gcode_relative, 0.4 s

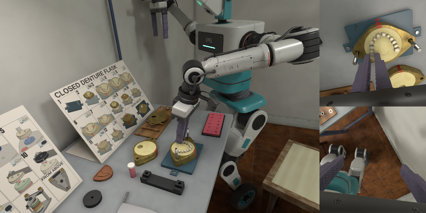R 310 -230 336, 0 0 -100, 0 -100 0, 128. L 515 334 56, 12 -17 -98, 82 57 0, 10. Base. Camera 786 852 497, -32 -83 -46, -91 41 -9

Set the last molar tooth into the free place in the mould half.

T2 G91 G1 X0.0 Y0.0 Z6.0 A0.0 B0.0 C0.0 S25.1
